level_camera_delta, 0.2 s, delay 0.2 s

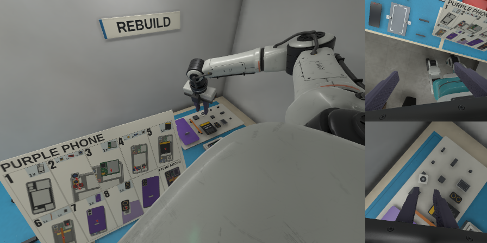R 96 489 586, 18 94 30, 85 0 -52, 32. L -312 52 -57, 0 100 0, 63 0 78, 128. Base. Head -51 44. Camera 562, 0 69 72, 100 0 0

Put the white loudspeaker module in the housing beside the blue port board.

R495500515502502500500 L500500500500500500500 B500500500
